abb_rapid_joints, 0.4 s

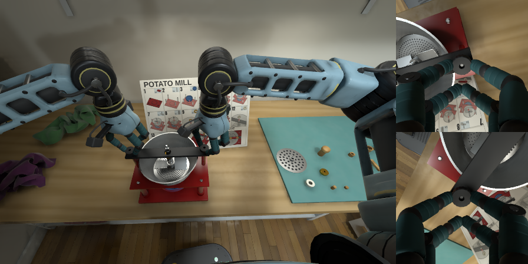R joints 100 38 -87 118 -80 94 -128, 387 -89 1049, 2 0 -100, 88 48 1, 18, tips 18 -17 130, 19 17 130, -19 6 127, -19 -6 127. L joints 94 43 -82 112 -83 99 136, 421 128 1049, 0 0 -100, 42 91 0, 18, tips 19 17 130, 19 -18 131, -19 -6 127, -19 6 127. Torso joints 713. Base. Camera 132 -13 1410, 64 -11 -76, -16 -99 0
T_ROB_R: MoveAbsJ [99.5,37.8,-86.8,117.6,-80.3,94.4,-128.3], vmax, fine, tool0;
T_ROB_R: g_MoveTo 17.9;
T_ROB_R: Set_thumb [18.5,-17.4,130.0];
T_ROB_R: Set_index [18.6,16.7,130.5];
T_ROB_R: Set_middle [-18.6,5.8,126.8];
T_ROB_R: Set_ring [-18.6,-5.6,126.7];
T_ROB_L: MoveAbsJ [94.3,42.7,-82.1,112.5,-83.2,98.8,135.7], vmax, fine, tool0;
T_ROB_L: g_MoveTo 18.1;
T_ROB_L: Set_thumb [18.5,16.7,130.4];
T_ROB_L: Set_index [18.6,-17.6,130.6];
T_ROB_L: Set_middle [-18.6,-5.7,126.9];
T_ROB_L: Set_ring [-18.6,5.7,127.0];
Set_torso [712.8];
Set_base [0.0,0.0,0.0];

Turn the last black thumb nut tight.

T_ROB_R: MoveAbsJ [103.5,37.9,-90.1,120.7,-77.3,92.5,-65.3], vmax, fine, tool0;
T_ROB_R: g_MoveTo 3.2;
T_ROB_R: Set_thumb [18.7,-3.7,125.1];
T_ROB_R: Set_index [18.6,-5.6,120.5];
T_ROB_R: Set_middle [-18.6,-3.6,121.6];
T_ROB_R: Set_ring [-18.6,4.3,121.8];
T_ROB_L: MoveAbsJ [93.3,42.0,-80.7,115.4,-83.0,99.1,78.1], vmax, fine, tool0;
T_ROB_L: g_MoveTo 3.4;
T_ROB_L: Set_thumb [18.5,1.4,124.5];
T_ROB_L: Set_index [18.6,4.9,120.9];
T_ROB_L: Set_middle [-18.6,4.9,121.6];
T_ROB_L: Set_ring [-18.6,-4.8,121.6];
Set_base [0.0,0.2,0.0];
